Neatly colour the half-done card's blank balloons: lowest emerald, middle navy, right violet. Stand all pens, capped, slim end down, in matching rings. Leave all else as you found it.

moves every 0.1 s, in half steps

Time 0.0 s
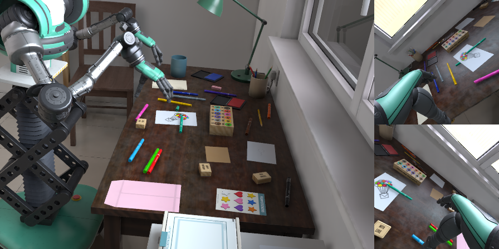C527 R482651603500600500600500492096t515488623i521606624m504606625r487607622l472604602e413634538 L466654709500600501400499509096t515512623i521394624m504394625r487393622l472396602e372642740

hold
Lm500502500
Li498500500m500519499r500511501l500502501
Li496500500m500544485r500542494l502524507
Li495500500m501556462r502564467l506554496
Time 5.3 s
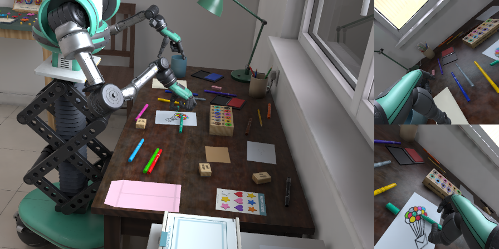C527 R510686650500600500600500497017t517524607i517568608m506544574r490540567l478539560e444646576 L494654736500600501400499505072t515512623i515395624m506456575r490460566l478461560e399642762

Rt500499500
Rt500499500i500499500
Rt500504498i501495498m500500499r500501498l501500498
R500500500t500503500i500499500m500500501r500500499l501500499
R502510499t500504499i500497499m500499500r500500499
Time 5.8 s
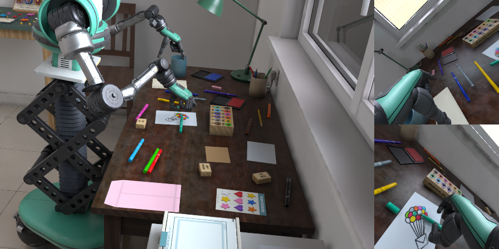C527 R510686650500600500600500497014t517526606i518565607m506544573r490540565l479539559e444646576 L494654736500600501400499505072t515512623i515395624m506456575r490460566l478461560e399642762

R503522500t500500501i499502501m500500501r500500501
R503530500
R500530500
R500524500i500501500
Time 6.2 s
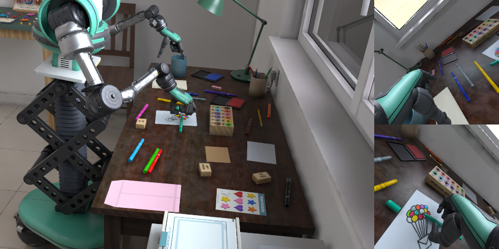C527 R510691651500600500600500497014t517526606i517567608m506544574r490540566l479539559e443647576 L494654736500600501400499505072t515512623i515395624m506456575r490460566l478461560e399642762

R500516500
R500508500
R500504500500502500500
R502500499
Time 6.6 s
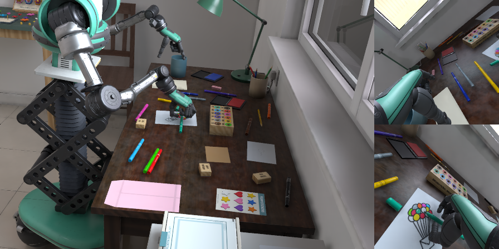C527 R510694651500600500600500497015t517526607i517568608m506544574r490540566l479539559e442648576 L494654736500600501400499505072t515512623i515395624m506456575r490460566l478461560e399642762

hold
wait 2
R499500498
R497504500
R497508500
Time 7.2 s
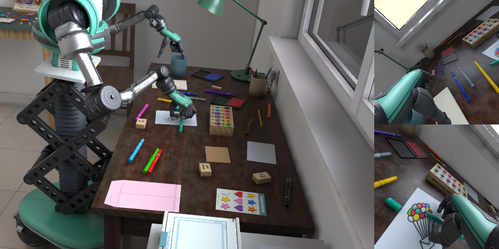C527 R510695650500600500600500496015t517526607i517568608m506544574r490540566l479539559e442648576 L494654736500600501400499505072t515512623i515395624m506456575r490460566l478461560e399642762

R498510501
R500508500
R500508500
R500508500
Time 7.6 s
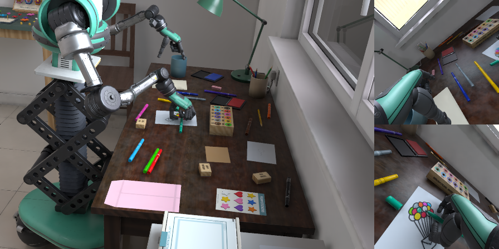C527 R510696650500600500600500496015t517526607i517568608m506544574r490540566l479539559e442648577 L494654736500600501400499505072t515512623i515395624m506456575r490460566l478461560e399642762

R500508500
R500508500
R500508500
R500500500
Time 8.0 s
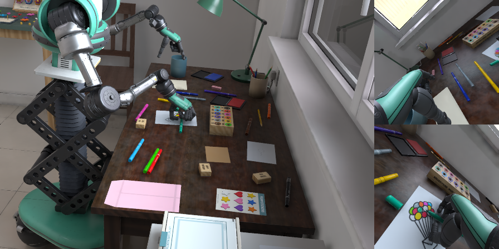C527 R510697650500600500600500496015t517526606i517567607m506544574r490540566l479539559e441648577 L494654736500600501400500505072t515512623i515395624m506456575r490460566l478461560e399642762

hold
Rt501500500
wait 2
Ri499501501
hold
R502498499500498500500
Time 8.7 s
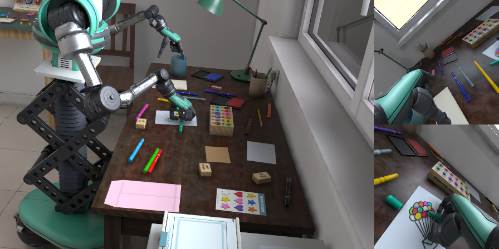C527 R510697650500600500600500496015t518526606i517567607m506544574r490540566l479539559e441648577 L494654736500600501400499505072t515512623i515395624m506456575r490460566l478461560e399642762

R503496498
R505496497502498499500
hold
hold
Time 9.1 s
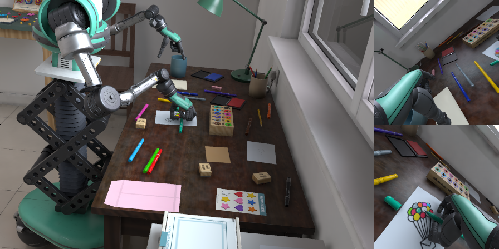C527 R511697650500600500600500498015t518526606i517568608m506544574r490540566l479539559e441648576 L494654736499600501400499505072t515512623i515395624m506456575r490460566l478461560e399642762

Ri500499500
hold
R500502500
hold
R500502500
R500502500t500502500i501497500
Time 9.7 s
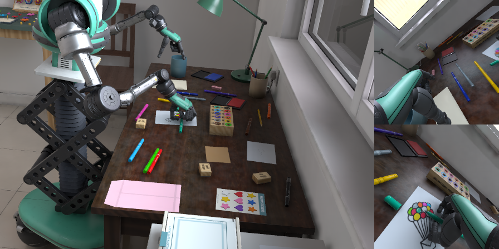C527 R511697650500600501600500498015t518526606i517567608m506544574r490540566l479539559e441648576 L494654736500600501400499505072t515512623i515395624m506456575r490460566l478461560e399642762

Rt500505500i501495500
Ri501495500
R497502500t500504500i500495500
Ri500495500
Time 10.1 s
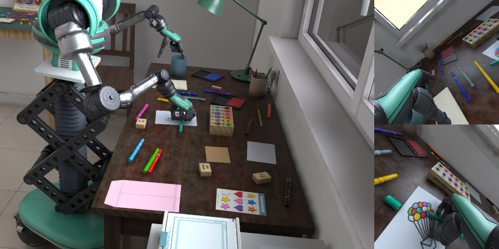C527 R511697650500600501600500498007t518531606i518561608m506544574r490540566l479539559e441648576 L494654736500600501400499505072t515512623i515395624m506456575r490460566l478461560e399642762

Rt500502500i500495500
Rt500502500i501495500
Rt500503500i501495500
Rt500504500i501495500
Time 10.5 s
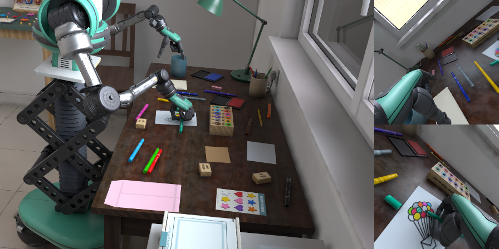C527 R511697650500600501600500498002t518533607i519557608m506544574r490540566l479539559e441648576 L494654736500600501400499505072t515512623i515395624m506456575r490460566l478461560e399642762

R500502500t501506497i501494497m500500499r500500499
Rt502514491i503487491m500500497r500500497l500500498
R500502500t503521485i504481485
Rt502520487i504482487m500500497r500500497l501500497
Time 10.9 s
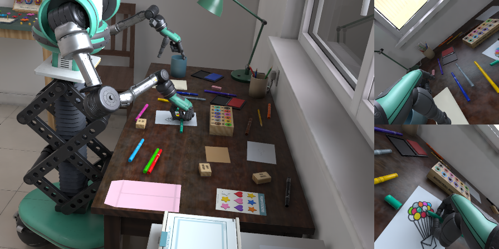C527 R511697650500600501600500498000t518535605i519556607m506544572r490540564l479539558e441648576 L494654736499600501400499505072t515512623i515395624m506456575r490460566l478461560e399642762

Rt502520488i504481487m500500497r500500497
Rt502519489m500500497l501501497
Rt503519489i504480487m500500497r500500497
hold
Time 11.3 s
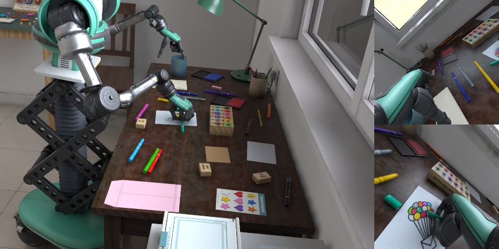C527 R511697650500600501600500498000t517536605i519556607m506544568r490540560l479540554e441648576 L494654736500600501400500505072t515512623i515395624m506456575r490460566l478461560e399642762

R500498500m500500497r500501497l500500498 Lt500498501i500507502
R500490500 L505494489500508500500t500495501i500510501
R500478500497500500500i504480486m500500497r500501497l500500498 L509486474500516500500i500509501
R502472503490494497500 L514480458500526500500t500493501i500505500
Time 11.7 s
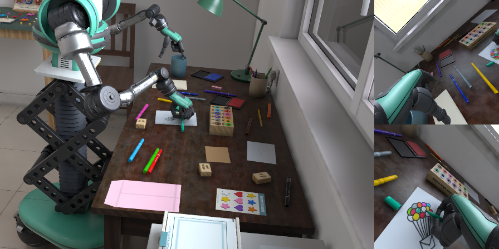C527 R511695650501600499600499498000t517536605i519556607m506544565r490541558l479540552e442648576 L495653732500600501401499512063t515508624i515405625m506456575r490460566l478461560e401642764

R503476508482488496500m500501498r500501498l500501499 L518476443500534500500i500506500
R501480512475482493500 L524476434500540500500i500506499
R499480513470480492500 L525478428500542500500i500506497
R498478511467482492500m500501499r499502499l500501499 L525480425500542500500t500499499i500506493
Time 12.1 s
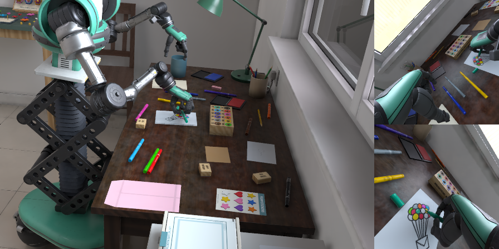C527 R511690651507598482599495511000t517536605i519556607m506545564r490542556l478541552e446647579 L500648719499600501408499539054t515503625i516412623m506456575r490460566l478461560e414639768

R497476510465482493500 L527484424499540498500t500497499i500504492
R494476509464484494500 L527488421499540498500t500496500i500504492
R493476507462486495500 L526492420499540498500t500495500i500504492
R490480507462486498500e530486528 L528496419500542500500t500495498i500504492
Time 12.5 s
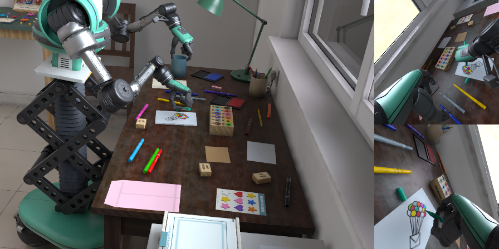C527 R510686652514591461597494522000t517536605i519556607m506546563r490543556l478542551e451645584 L505646705500600501420499560047t515499624i516418614m506456575r490460566l478461560e430637767

R490484503463488500500e529486526 L528500419498542501500t499495496i500504493
R490496500468492500500e522490524 L528506419497542500500t499494492i500504496
R491508501474494501500 L526510420499540498500t500495493i501505499
R496516501 L526514420499540498500t500495492
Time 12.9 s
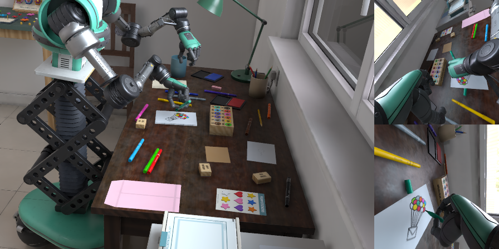C527 R509685652518579441596500529000t517536605i519556607m506546563r490543556l478542551e456643589 L512648687500600501444499583036t515491617i516424608m506456575r490460566l478461560e445638758

R497520500 L526516423500540500500t500495492i500505500
R499514498500500500500 L525522425500542500500t500495493i500505500
R499506498 L525526428499540498500t501495494i501505500
L523532432499540498500t501496496i501505500
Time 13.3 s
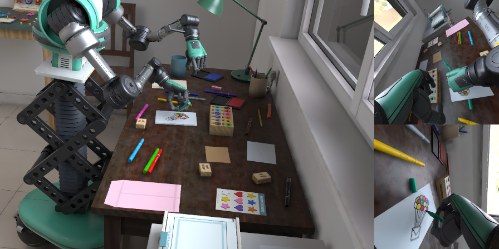C527 R509687651518579441596500530000t517536605i519556607m506546563r490543556l478542551e455643590 L518653672500600501469499595027t516485608i517430608m506456575r490460566l478461560e456639747

Rt504519489i505480485 L522538438500540500500t501496498i501505500
L520542442500540500500t500496499i500505500
L518546446500540500500t501495499i500505500
L517552451499540498500t501495500i500505500
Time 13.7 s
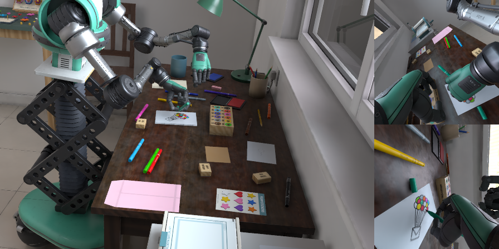C527 R508687651518579441596500530000t518536605i519556607m506546563r490543556l478542551e455643590 L522662660500600501498499600018t516479606i518436608m506456575r490460566l478461560e464638736

L516556457500540500500t501496500i501505500
L515562462500540500500t501495500i501505500
L512566469500540500500t501495500i501505500
L510572476500540500500t500495500i500505500
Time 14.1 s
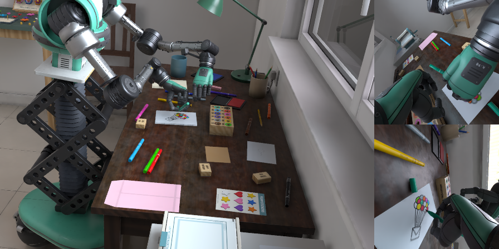C527 R508687651518579441596500530000t518536605i519556607m506546563r490543556l478542551e455643590 L525675653499600500526500597010t518473607i519442608m506456575r490460566l478461560e469636725

L507574483500538500500t500495500i500505500
L506566491499532498500t500495500i500505500
L502554496500526497500t500495500i501505500
L500540500500516497500t500495500
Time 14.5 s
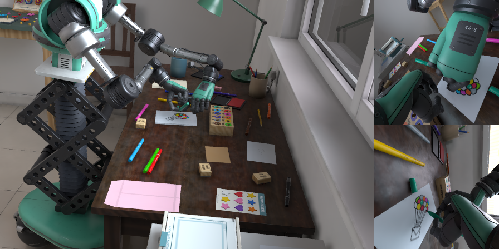C527 R508687651518579441596500530000t518536605i519556607m506546563r490543556l478542551e455643590 L525688650500600500546500589001t517468607i519447608m506456575r490460566l478461560e471634716

L500528500t500495499
L501516502t500496499
Lt500496500
Lt500496500
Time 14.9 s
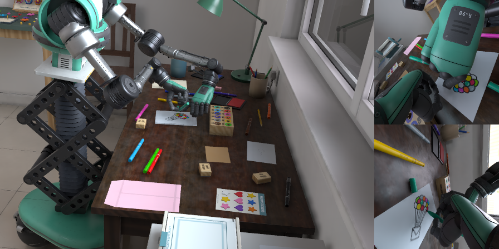C527 R508687652518579441596500530000t518536605i519556607m506546563r490543556l478542551e455643590 L525691651500600500547500588000t517463606i519448608m506456575r490460566l478461560e471634714

Lt500496500
Lt500495500
L501506502t500499499i500503498
L505514504t501495497i501507496m500500497r500500497l501500497
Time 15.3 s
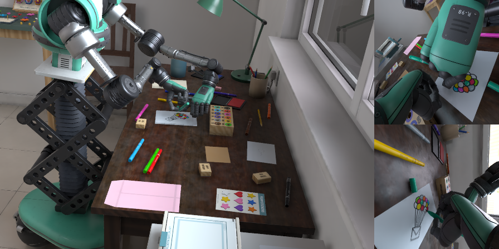C527 R508687651518579441596500530000t518536605i519556607m506546563r490543556l478542551e455643590 L525692651500600500547500588000t517460607i519448609m506456575r490460566l478461560e471634714

L505518504t501499498i501504498
Rt503519490i505479484 L504518502m500500497r500500497
L501516502i500502499m500500497r500500497l500500497
L500512500m500500497r500499498l500499498
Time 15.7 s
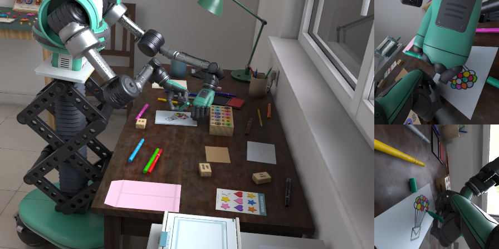C527 R508687651518579441596500530000t518536605i519555607m506546563r490543556l478542551e455643590 L526696651500600500547500588000t518461606i520449608m506456571r490460563l479461557e471634712

Lm500500497r500499498
L500502500t500498499i500501499l500499499
Lr500499499
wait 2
L500504500
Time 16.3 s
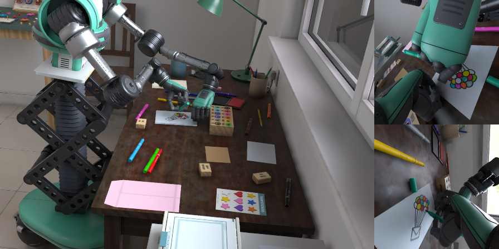C527 R508687651518579441596500530000t518535606i519555607m506545563r490543556l478542551e455643590 L526697651500600500547500588000t517461606i519449608m506456568r490459560l478460555e471634712

L500508500
L500510500
L498510501
L498510501
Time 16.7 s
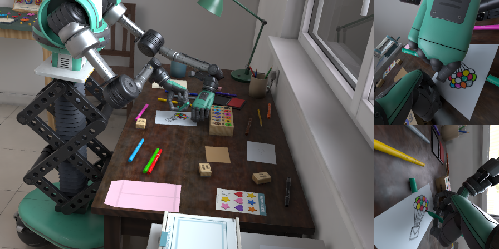C527 R508687651518579441596500530000t518535606i519555607m506545563r490543556l478542551e455643590 L526698651500600499547500588000t517461606i519450606m506456568r490459560l478460555e471634711

Li500501500
L500508503501500502500t500499499
hold
hold
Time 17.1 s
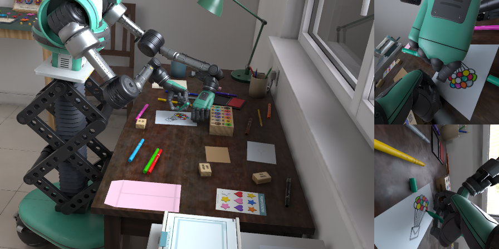C527 R508687651518579441596500530000t518535606i519555607m506545563r490543556l478542551e455643590 L526698651500600500547501588000t517461605i520450606m506456568r490459560l478460555e471633711

R495504511 L500508503i500500501
R490506520
R486508525
R487508524
